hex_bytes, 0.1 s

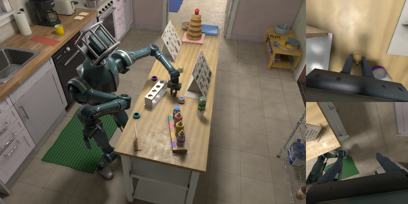R -329 1044 833, 0 100 -1, -42 -1 -91, 110. L 173 1277 1503, 0 100 0, 91 0 -42, 25. Base. Camera 1297, 0 67 74, 100 0 0

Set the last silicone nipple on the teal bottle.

8008008008008008000007AB82775A800800800C9F800800800
